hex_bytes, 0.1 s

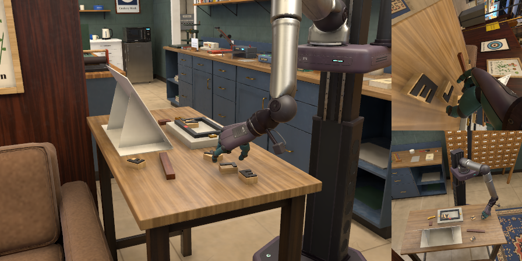R 93 406 1057, -11 80 60, -98 0 -19, 44, tips 15 6 124, 14 88 125, 6 44 74, -9 40 66, -21 39 59. Base. Camera 450, 0 29 96, 100 1 0

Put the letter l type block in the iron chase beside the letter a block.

8227FD82A800800800A31800800800800800800800800800800800800800800800800800800
